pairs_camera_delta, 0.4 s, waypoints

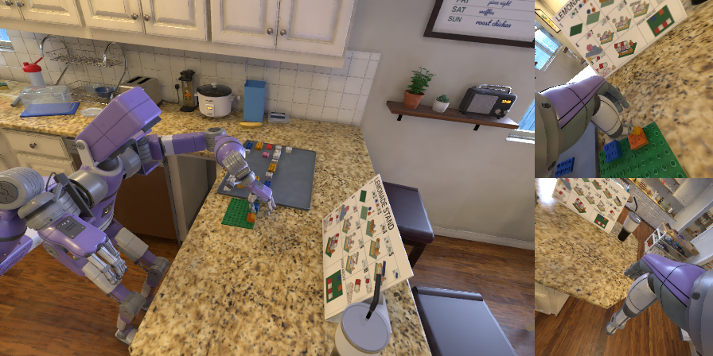R -377 190 608, -8 81 58, 96 22 -18, 96, tips 15 -12 123, 21 106 124, 4 106 125, -13 107 122. L -30 130 1050, -8 81 58, -98 -16 8, 32, tips 15 -25 124, 24 -72 125, 7 -71 125, -10 -40 66. Base. Camera 782, 8 -81 -58

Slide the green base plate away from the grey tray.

R: position x=+1 y=+0 z=+0 | L: position x=-8 y=-33 z=+23 rotation rx=+0.1 ry=+0.3 rz=-0.3 grip=+9 thumb thumb_x=-1 thumb_y=+6 thumb_z=+1 index index_x=+0 index_y=-3 index_z=+0 middle middle_x=+0 middle_y=-3 middle_z=+0 ring ring_x=+0 ring_y=+0 ring_z=+0 | base forward=+0 left=+0 turn_left=+0.0
